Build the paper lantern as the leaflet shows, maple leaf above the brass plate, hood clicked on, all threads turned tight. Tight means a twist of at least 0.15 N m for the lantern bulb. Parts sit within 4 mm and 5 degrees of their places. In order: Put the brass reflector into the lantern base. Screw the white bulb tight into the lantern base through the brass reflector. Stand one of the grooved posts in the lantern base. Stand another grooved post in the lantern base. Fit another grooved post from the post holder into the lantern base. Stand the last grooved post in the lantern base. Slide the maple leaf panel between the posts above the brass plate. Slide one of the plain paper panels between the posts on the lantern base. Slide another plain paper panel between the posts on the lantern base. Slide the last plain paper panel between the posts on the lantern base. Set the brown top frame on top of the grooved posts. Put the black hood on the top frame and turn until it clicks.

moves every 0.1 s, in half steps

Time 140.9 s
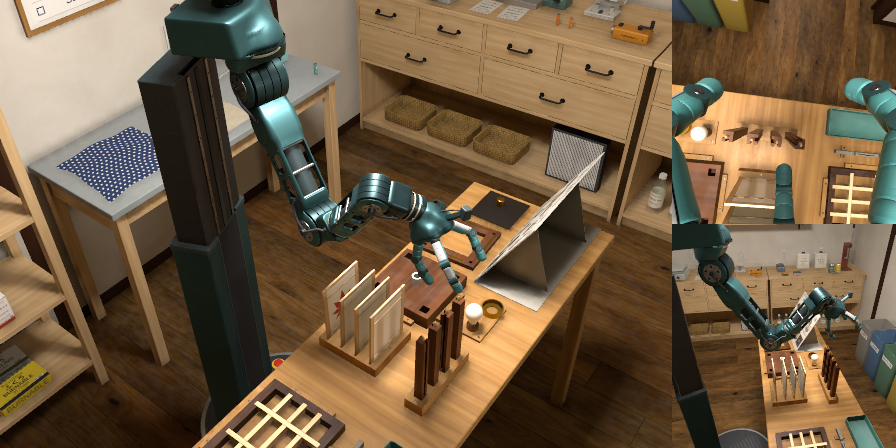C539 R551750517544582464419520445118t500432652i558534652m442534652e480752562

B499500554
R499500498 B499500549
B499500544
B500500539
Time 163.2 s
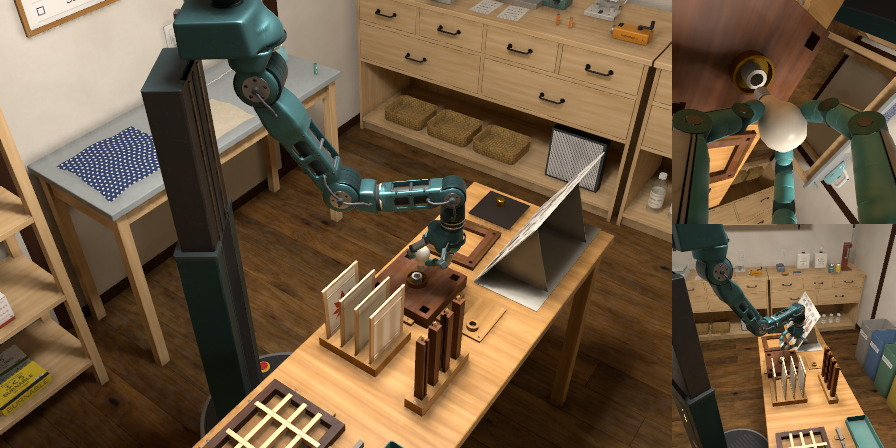C539 R542813600453582533437443552038t500471652i522513652m476514652e492756599

R491514510506460498500
R495518504502482499500
R498518501502494499500
hold
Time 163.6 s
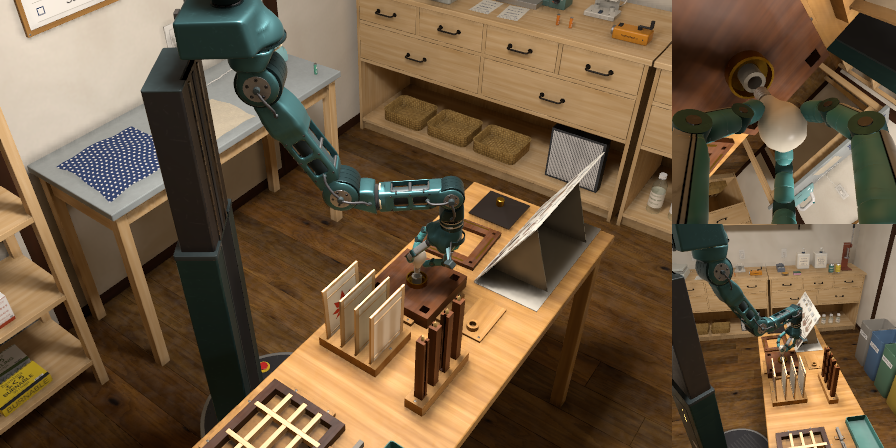C539 R540817602447582523425442533038t500471652i522513652m476514652e492756600

hold
hold
R499504496500502496500
R498508494503502492500
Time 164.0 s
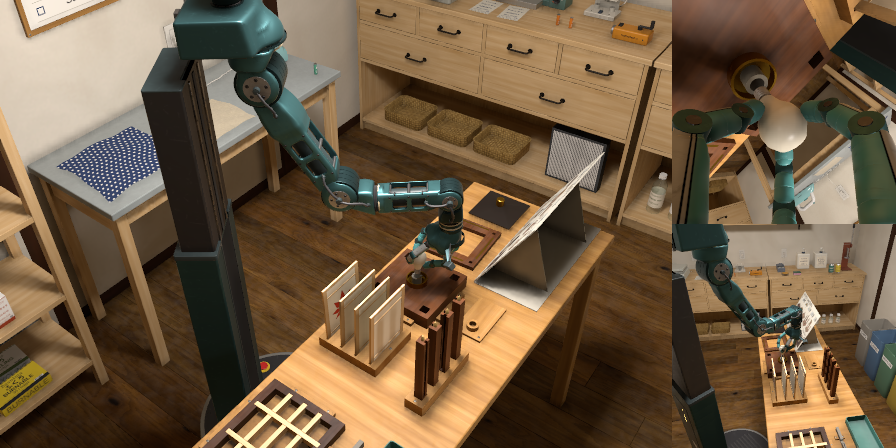C539 R540818601449582524424443533038t500471652i522513652m476514652e491757600

R496508495
R497506499
R500508500
R501510502
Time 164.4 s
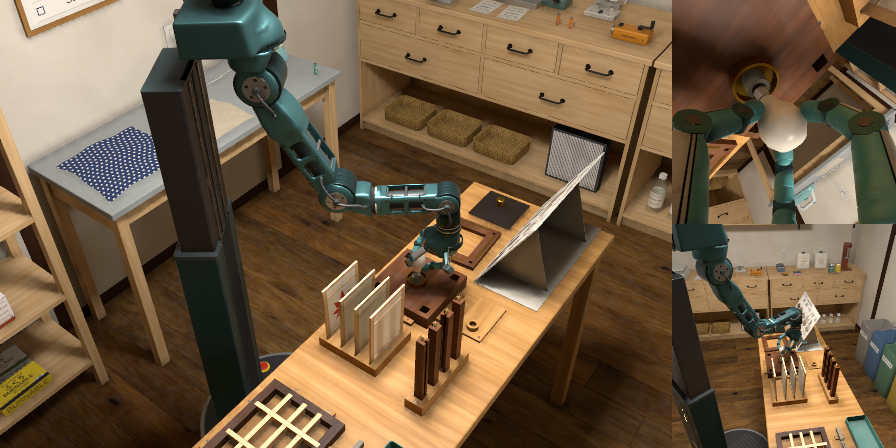C539 R540820601450583525424444532038t500471652i522513652m476514652e490758599

R500512500
R500514500
R500510500
R500504500
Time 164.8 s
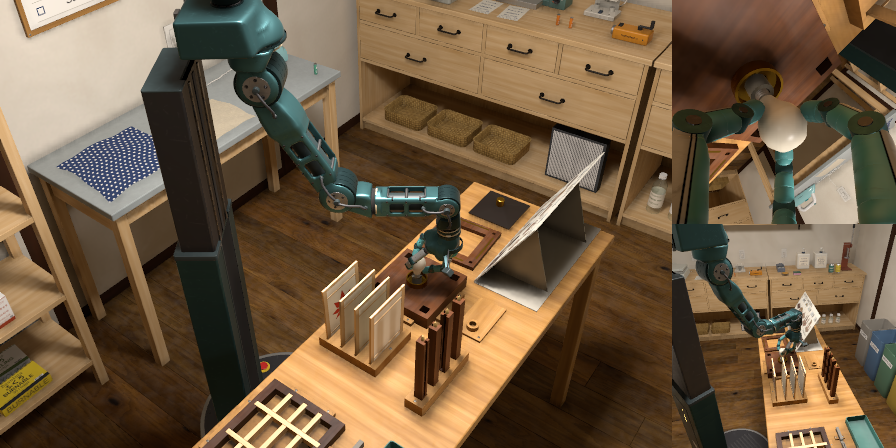C539 R540822601450583525424444532038t500471652i522513652m476514652e490757599

hold
hold
R500504500
R500508500499502498500
R499506498499522498500
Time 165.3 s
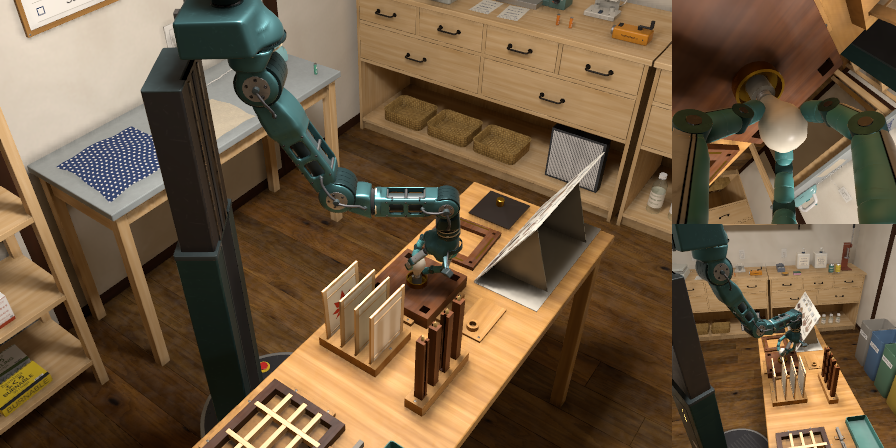C539 R540823601451583526424445534038t500472652i522513652m476514652e490758599

R499502496500546500500i485491493m516490492
R496502495500574500500
R494504496500598500500
R492502497500608500500
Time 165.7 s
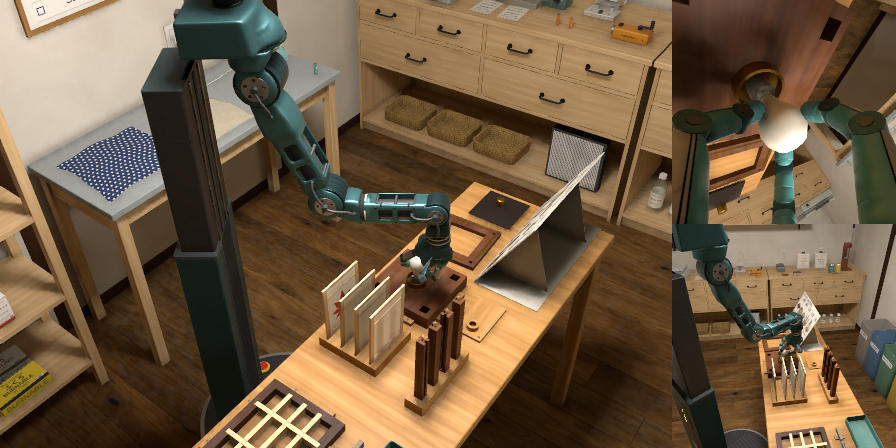C539 R540823601474583549456445571038t500472652i522513652m476514652e484760598

R492502497500610500500
R491502499500610500500
R492502501501610502500
R493502503501610502500
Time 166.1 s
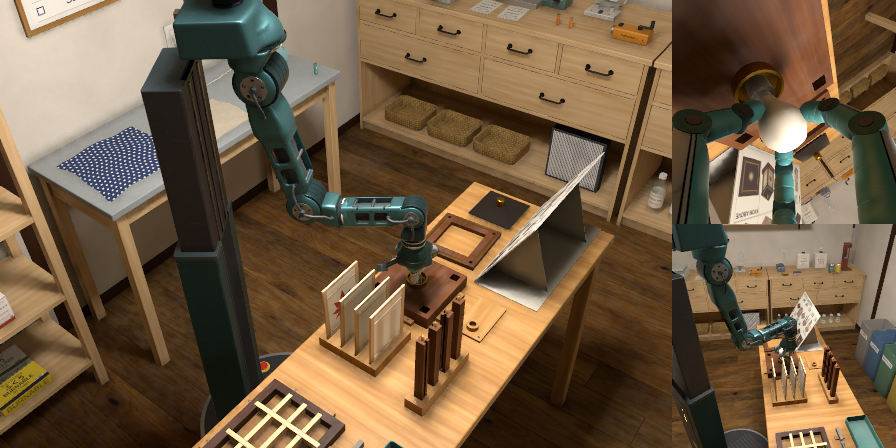C539 R539823602517583553520444581038t500472652i522513652m476514652e470765599

R493502505500610500500
R494502507500608500500
R496502506501608502500
R498502507501608502500
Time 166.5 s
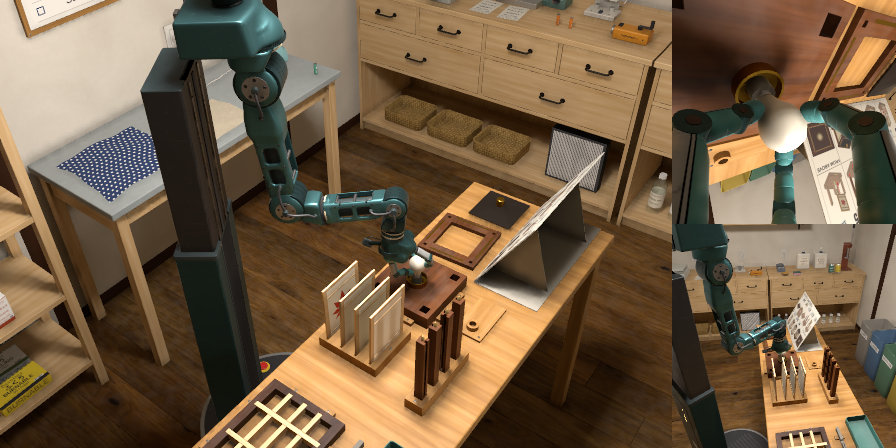C539 R540823602550583524573445541038t500472652i522513652m476514652e459767603

R498502507500608500500
R501502508502608499500
R503502507502608499500
R503502507502608499500i485492494m516489492
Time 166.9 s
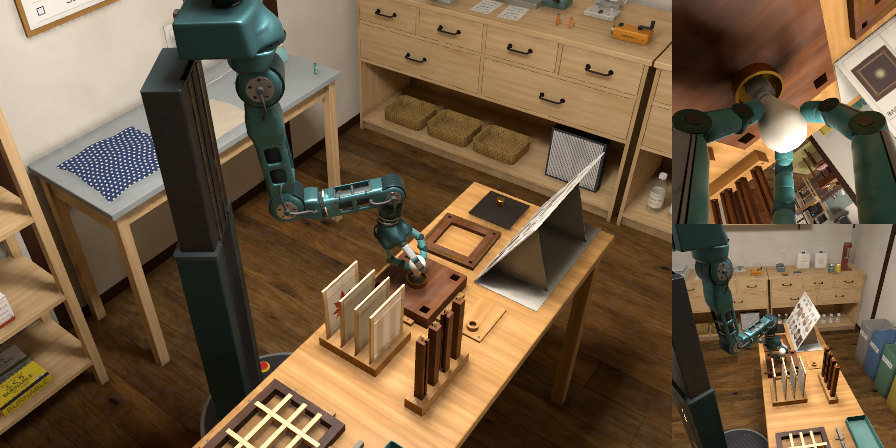C539 R540823602552583480580444476038t500472652i522513652m476514652e457767604

R505502507500608500500
R507502506500608500500i485492494m516489492
R508502503502608499500i485492494m516489492
R508502503502608499500i485492494m516489492
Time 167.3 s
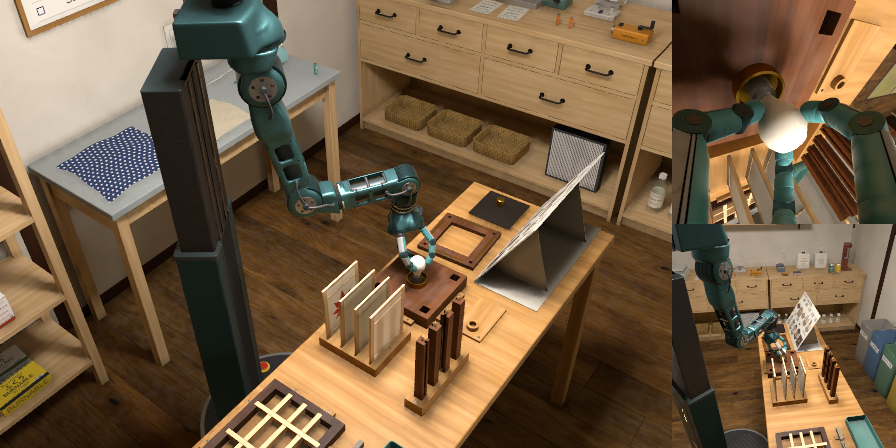C539 R540823602522583449538444426038t500472652i522513652m476514652e467765607

R509502501502610499500i485492494m516489492
R508502499502610499500i485492494m516489492
R508500499500608500500i485492494m516489492
R507502497500608500500i485492494m516489492
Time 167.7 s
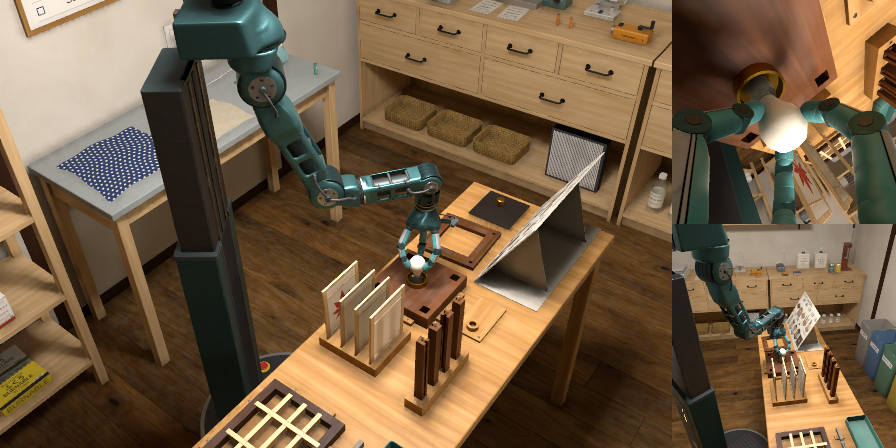C539 R540823602478583448473444422038t500472652i522513652m476514652e481761608

R507502495500608500500i485492494m516489492
R506500493499608498500i485492494m516489492
R503500492499606498500i485492494m516489492
R504500494501586497500
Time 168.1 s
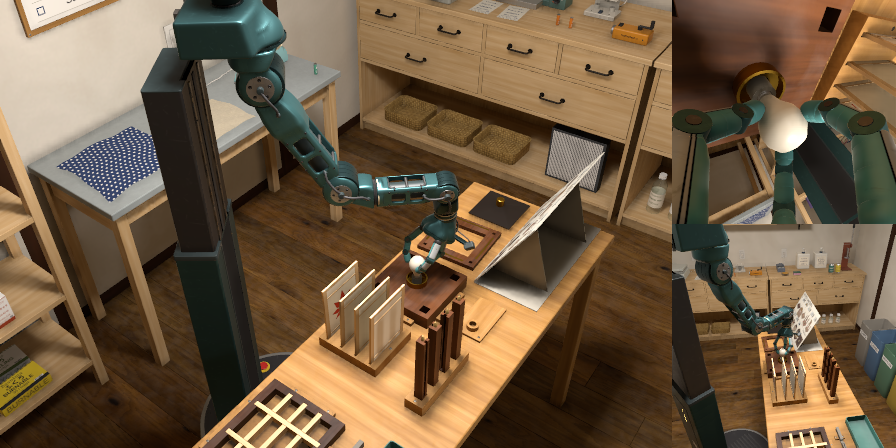C539 R540823601448583479426444463038t500472652i522513652m476514652e491757606

R502500495502562499500
R503500497500534500500
hold
R502500499
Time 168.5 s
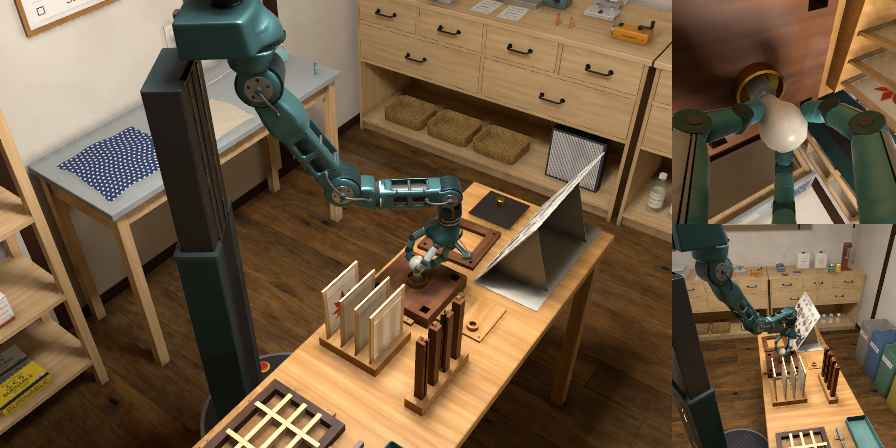C539 R540823601445583490420444480038t500472652i523513652m476514652e493756604

hold
Rt500509497i488494496m512492495
Rt500503499i496498499m504497499
Rt500499500i501500500m499500500
Rt500499500
Rt500498500i501501500m499501500
Rt500498500i502501500m498501500
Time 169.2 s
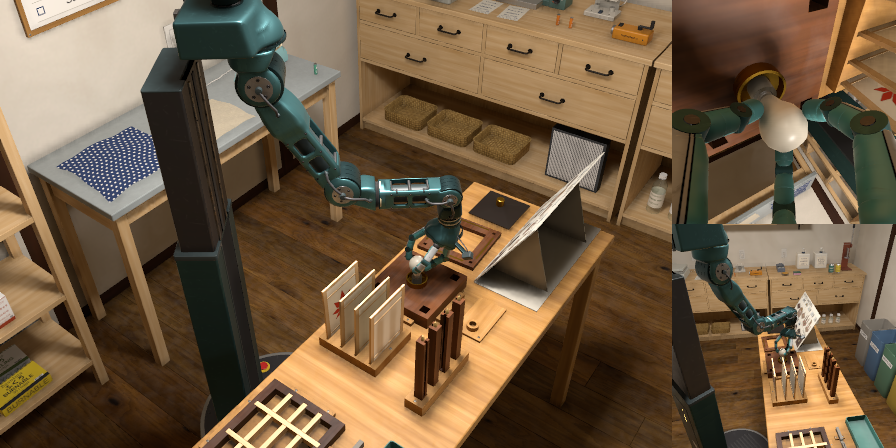C539 R540823601445583490420444479043t500470652i525514653m473515653e493756604

Rt500496500i503502500m497502500
Rt500498500
Ri504502500
Rt500499501i503502500m499501500
R500500500500498500500
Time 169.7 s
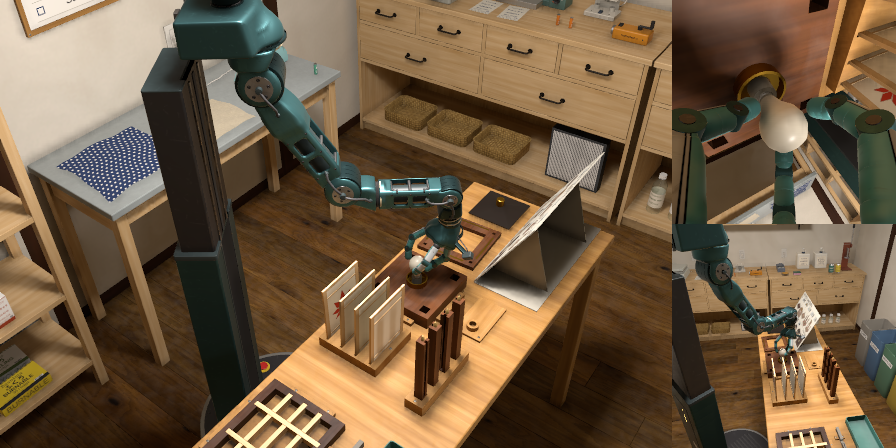C539 R541823601445583490420444479050t500467652i529517653m471517653e493756604

R498500501500478500500
R499500503500452500500t500499500
R498502507500424500500
R497500508500402500500
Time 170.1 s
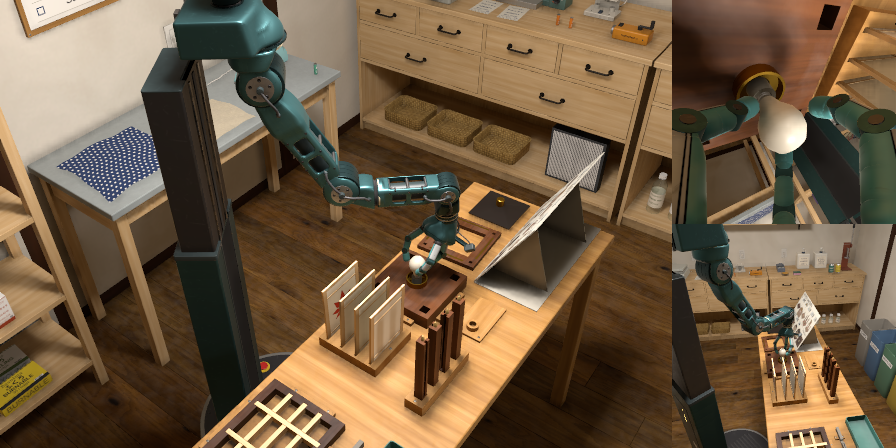C539 R541823601452583473431444454052t500465653i530517653m470517653e491757606

R494500507500392500500
R494500507500390500500
R493500505500390500500
R494500502500390500500
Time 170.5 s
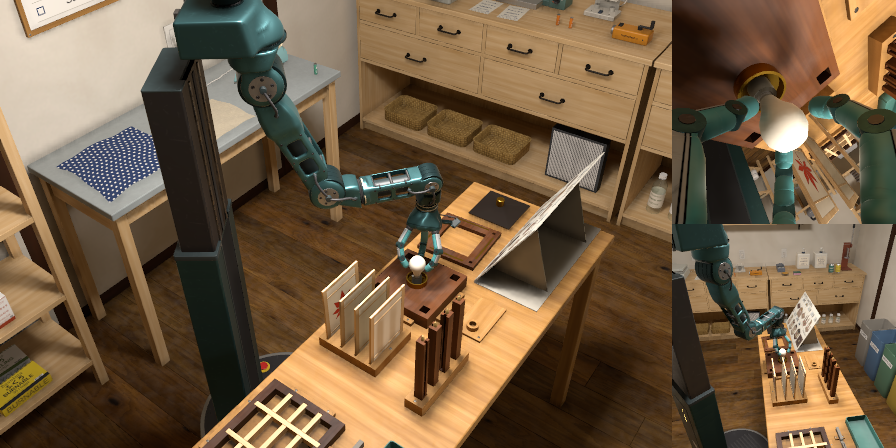C539 R540823602481583447477444420053t500465653i530517653m470517653e480762608

R494500500501390502500
R493500498501390502500
R492502497500390500500
R494502496500390500500
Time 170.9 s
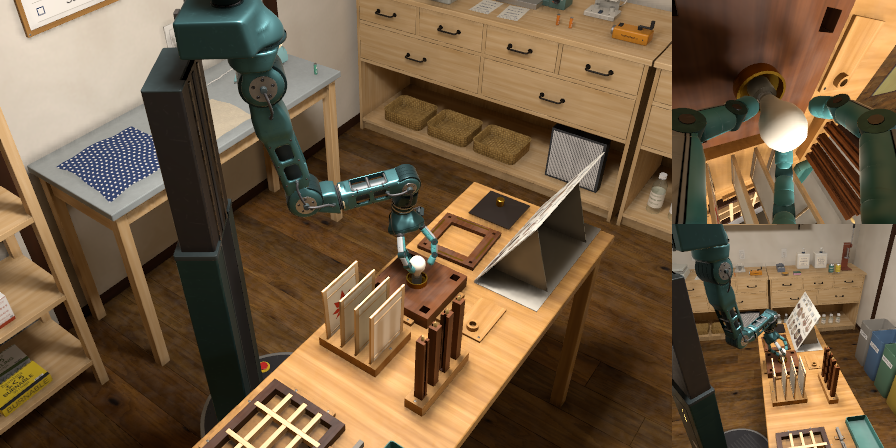C539 R540823602531583454550445433053t500465653i530517653m470517653e466766606

R494500496500390500500
R496500495498390501500
R498500494498390501500
R500500496500390500500
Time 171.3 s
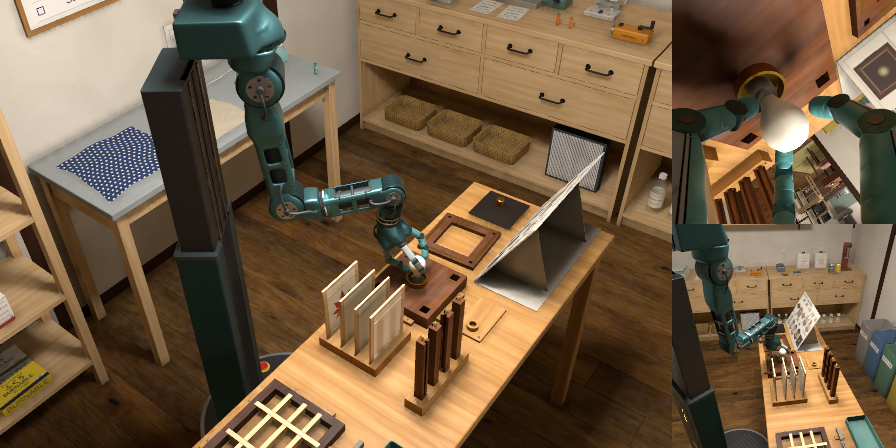C539 R540823602555583490583444491053t500465653i530517653m470517653e457767604

R500502494500390500500
R502500493500390500500
R502500495500388500500
R503500497497388499500
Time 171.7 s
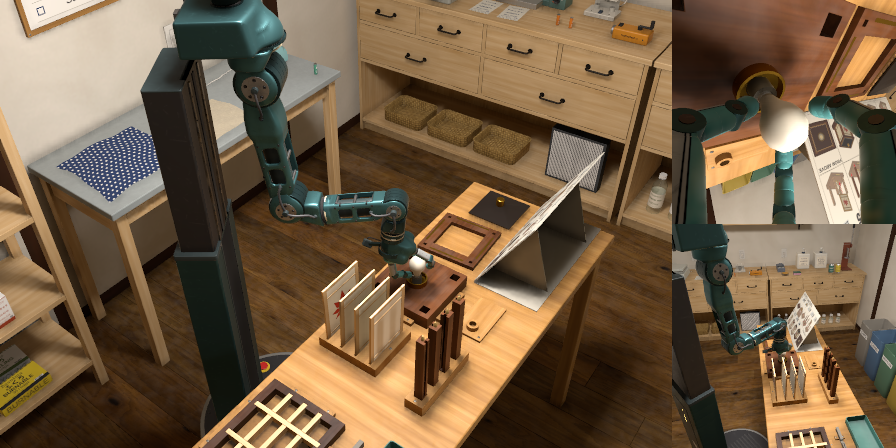C539 R539823602548583529568444547053t500465653i530517653m470517653e460767602

R505500496497390499500
R505500496498390501500
R506500498500390500500
R506500498500390500500
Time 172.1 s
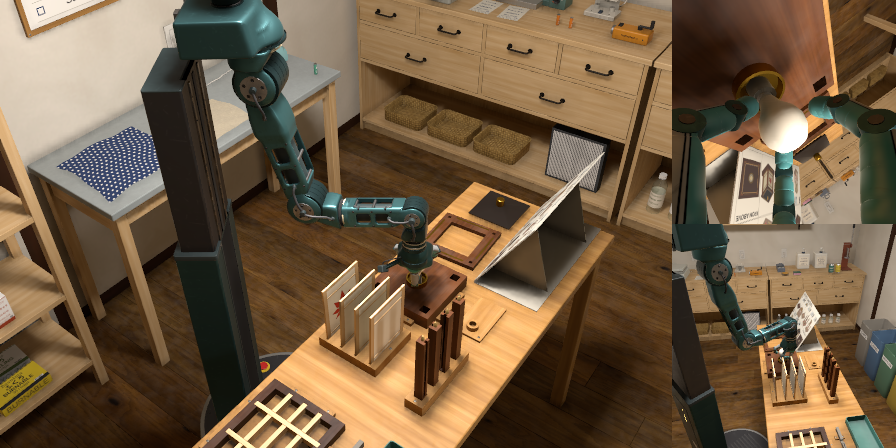C539 R540824601506583556503444583053t500465653i530517653m470517653e472764599

R508500499500390500500
R507498502499390498500
R506498504499390498500
R506500504499394498500
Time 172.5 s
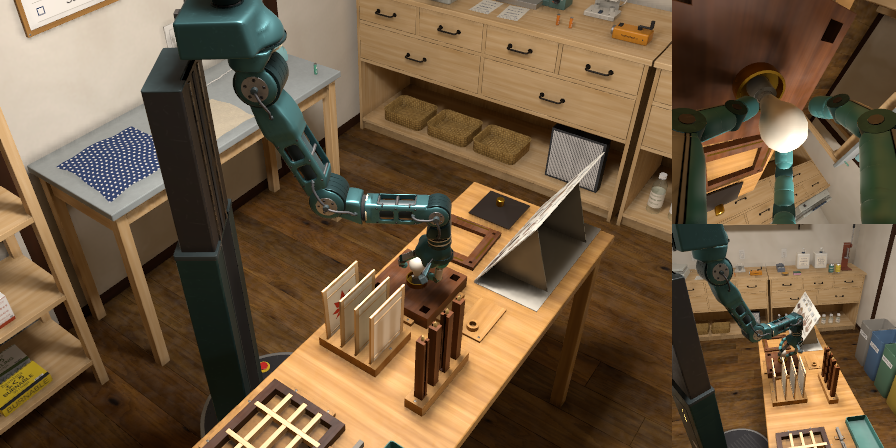C539 R540823601463583542442444559053t500465653i530517653m470517653e486759598

R505500502499412498500
R503500501499436498500
R501500502500466500500
hold
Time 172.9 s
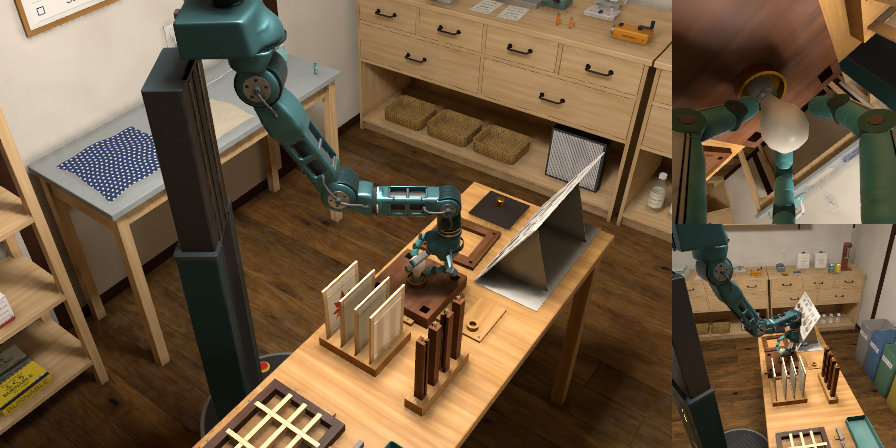C539 R540824601448583520421444524053t500465653i530517653m470517653e491757600

hold
Rt500503500i497498500m503498500
Rt500505500i495497500m505497500
Rt500505500
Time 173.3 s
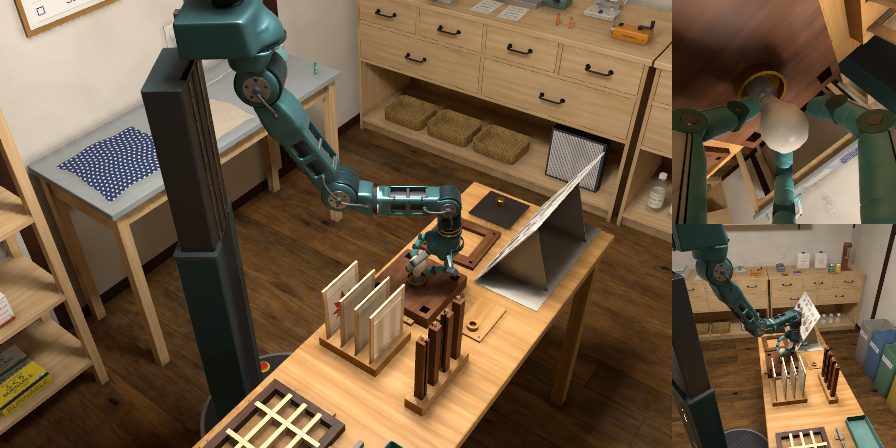C539 R540824601448583520420444524048t500468653i528516653m472516653e491757600

Rt500505500i495497500m505497500
Rt500505500i495497500m501500500
Rt500503500i495497500
Rt500505498i494497497m508496497
Rt500508497i489494495m514492495
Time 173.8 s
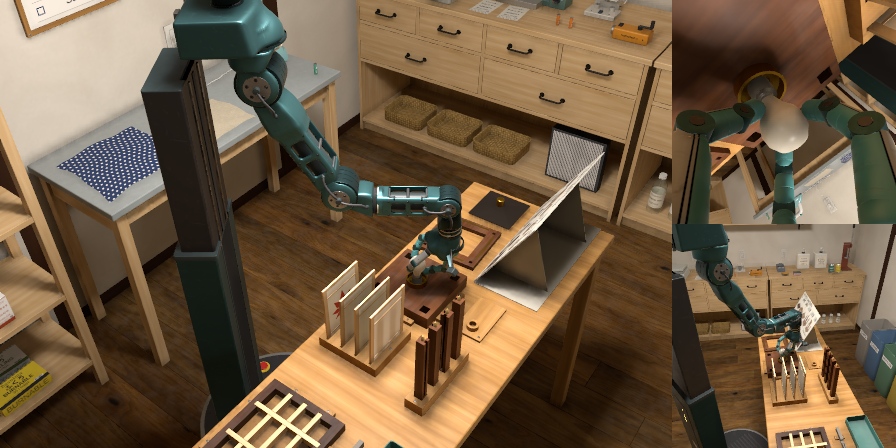C539 R540823601448583520421444524040t500472653i524514653m474515653e491757600

R498500501500504500500t500510496i488493494m515491494
R497500499500522500500m514492494
R497500497500546500500i489494495
R494500496500576500500
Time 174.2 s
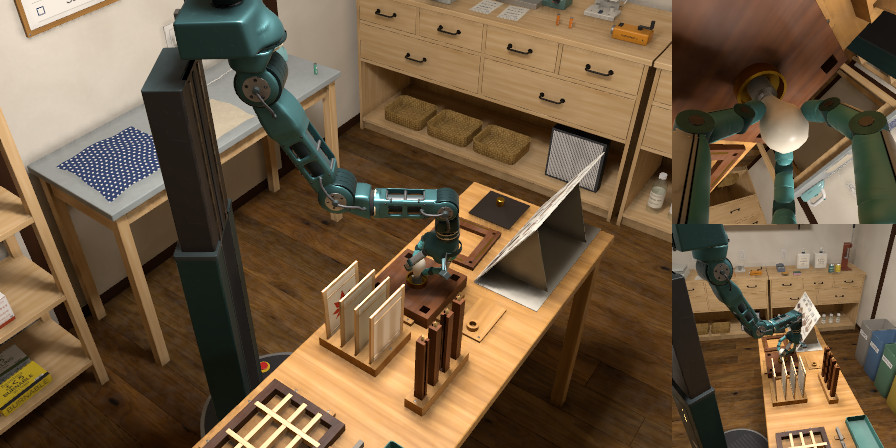C539 R540824601454583532428445542039t500472652i523513652m475514653e489758599

R491500495500600500500
R492500497500608500500
R491500499501610502500m513492495
R492500501501610502500
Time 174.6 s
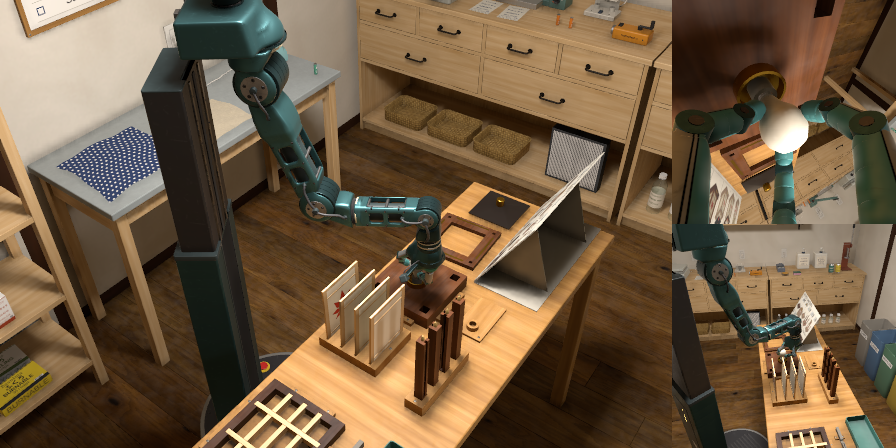C539 R540824601486583554472445579039t500472652i523513652m475514653e478762598

R491500504501610502500
R491500506501610502500i488494495m514492494
R493500505501610502500
R495500509501610502500t500511496i487493494m516491493
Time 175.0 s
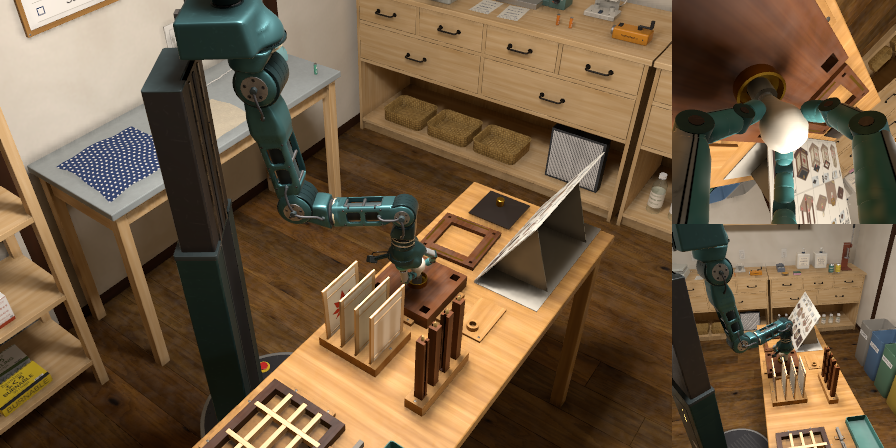C539 R539824601530583547539445574039t500472652i523513652m475514653e464766601

R497500510500610500500t500509497i489494496m513492495
R497500510502608499500t500510496i489494495m514492494
R499500509502608499500t500511496i487493495m515491494
R502500510503610501500t500509497i489495496m513492495
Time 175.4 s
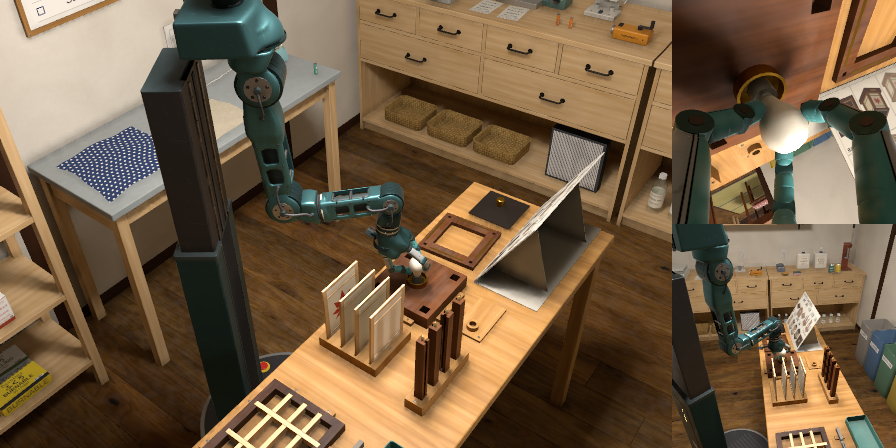C539 R539824602556583505582444514039t500472652i523513652m475514653e456767603

R504500509503610501500t500510496i488494495m515491494
R505500507502610499500t500511496i486493494m517490493
R507500506502610499500t500513495i484492493m518489491
R509500505502610499500i484492493m518489491
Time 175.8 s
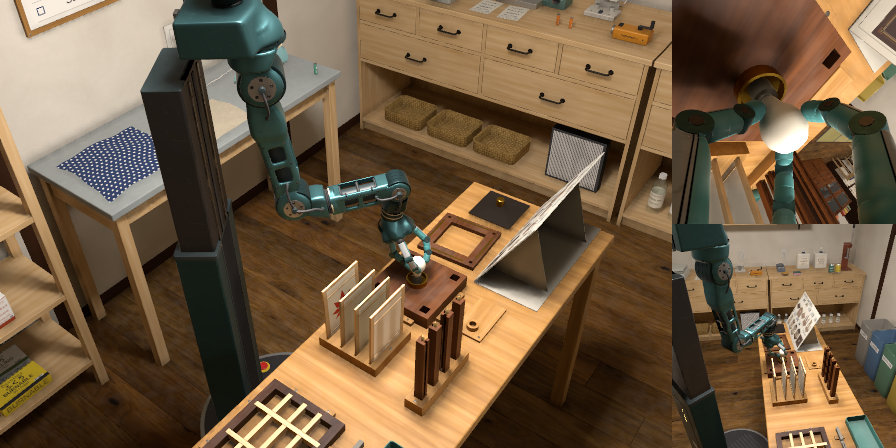C539 R540824602542583463566444450038t500473652i523513652m475514653e461767605

R508500503502610499500i484492493m518489492
R510500503502612499500i484492493m517489492
R509500501500612500500
R510500498500610500500
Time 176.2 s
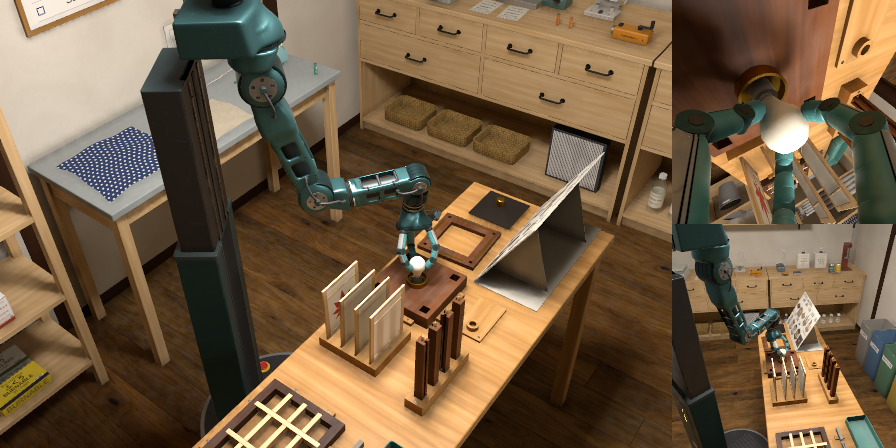C539 R540824602501583444508444417038t500473652i523513652m475514653e475764608

R509500496499610498500
R507500495499610498500
R506498493499610498500
R505500491499610498500i484492493m517489492
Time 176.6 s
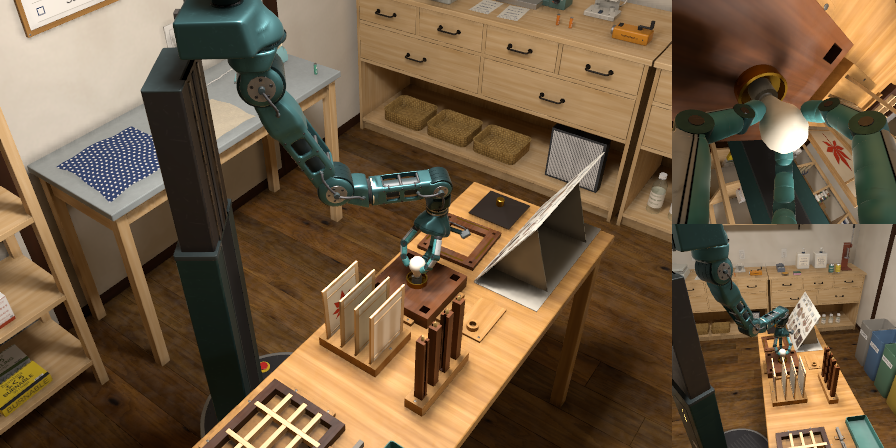C539 R541824602460583461445444438038t500473652i523513652m475514653e487759608

R503500492499606498500i484492493m518489492
R502498493499586498500i484493493m517489492
R500500494500562500500t500510496i487494494m515490493
R501500497500534500500t500508497i489496496m513491495
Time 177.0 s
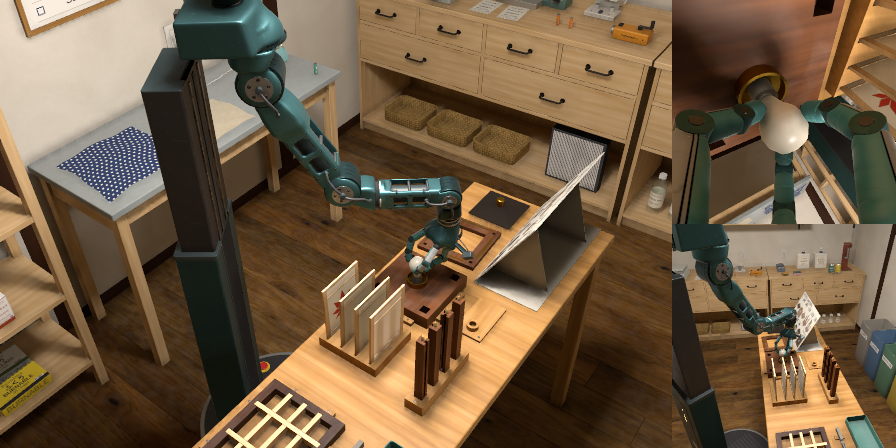C539 R540824601445583490420444478039t500473652i523513652m475514653e492756604

Rt500509497i488495496m514491494
Ri489496496m513491495
Rt500510496i487494495m515490493
Rt500507498i491497497m510493496
Rt500502499i497499499m503498499
Rt500499500i501500500m499500500
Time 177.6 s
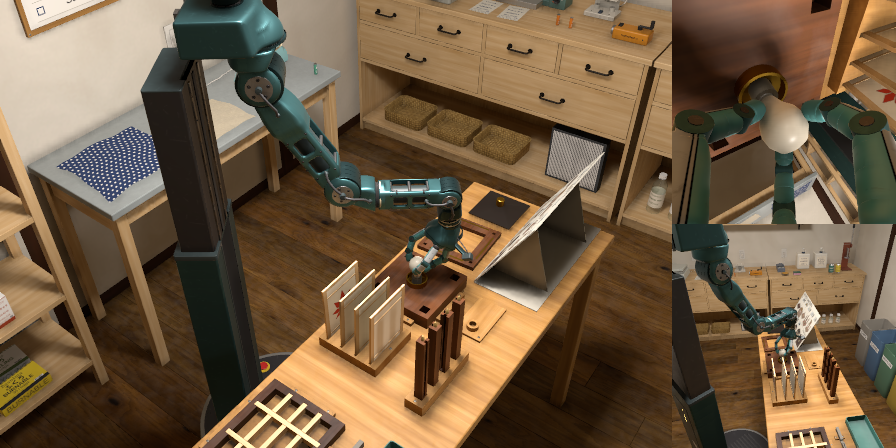C539 R540824601445583490419445479040t500472652i523513652m475515653e492756604

Rt500499500i501501500m499501500
Rt500498500i502501500m499501500
Rt500498500i502501500m498501500
Rt500495500i505503500m496502500
hold
Rm498501499
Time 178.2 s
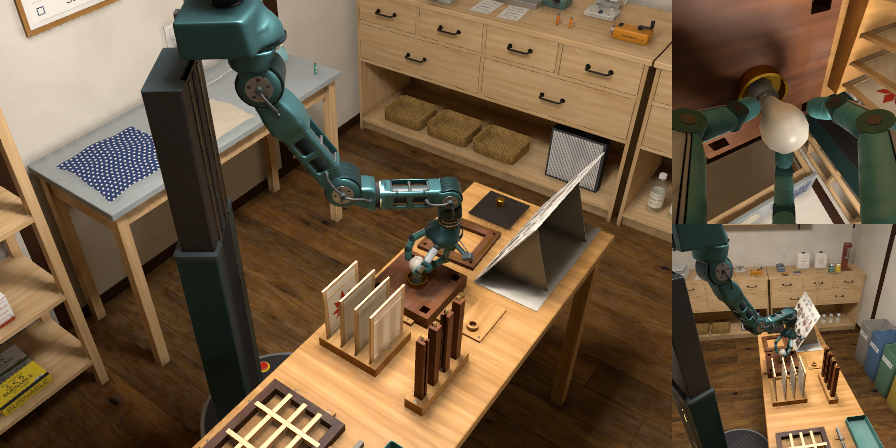C539 R541824601445583490419445479051t500467652i528516652m470517653e493756604

hold
R498500501500496500500t500499500
R499500503500478500500
R500500504500454500500
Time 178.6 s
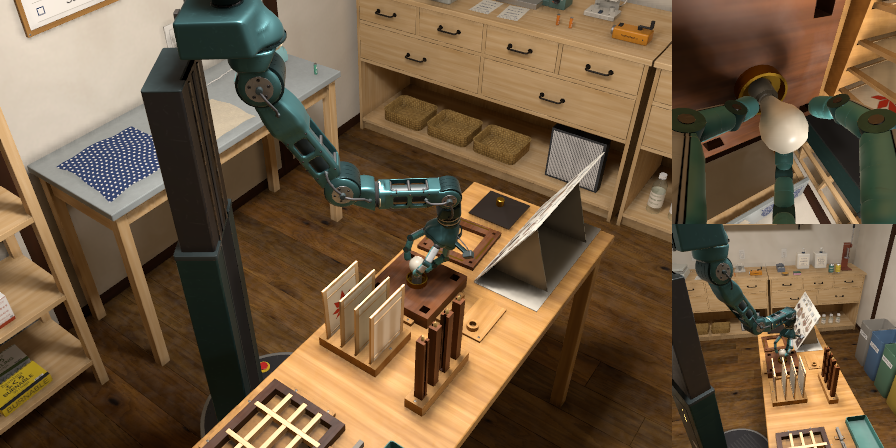C539 R541824601447583484422445470053t500465652i530517653m470518652e492756604

R498500505500424500500
R496500506500402500500
R496498506500392500500
R494500507500390500500
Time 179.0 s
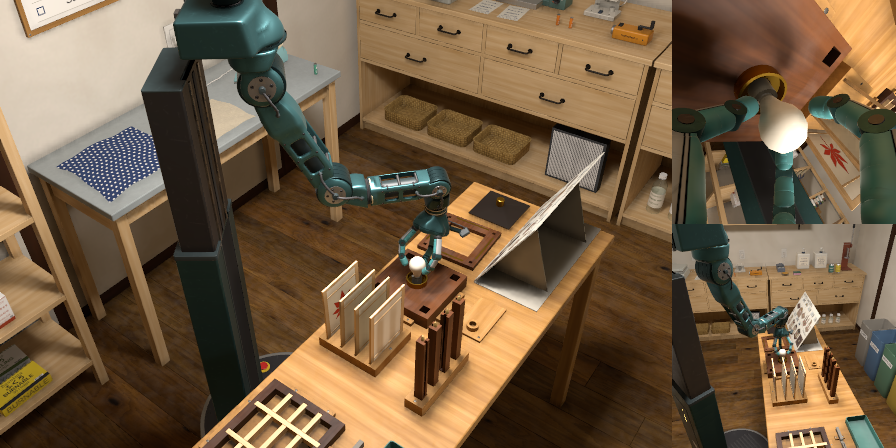C539 R541824602471583453461445426053t500465652i530517653m470518652e486759608

R493500505500390500500
R492500501500390500500
R494500500500392500500
R493502498500390500500
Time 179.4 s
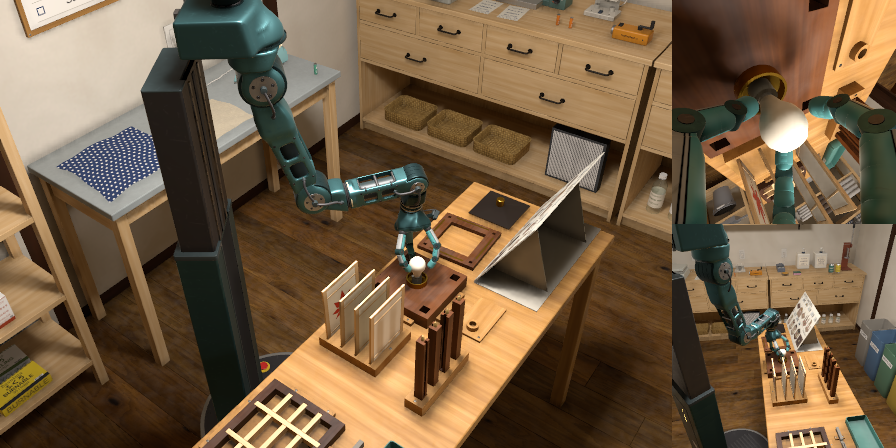C539 R540824602515583447527445421053t500465652i530517653m470518652e473764608

R495500498498390501500
R494500496498392501500
R494500496500392500500
R496502495500390500500
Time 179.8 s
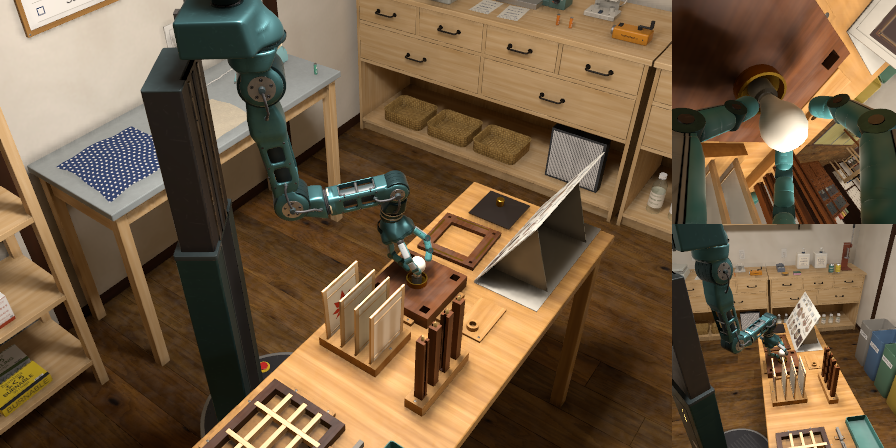C539 R540824602549583474575444465053t500465652i530517653m470518652e460767605

R498500494498390501500
R498500494498390501500
R500502494498390501500
R502500495500390500500
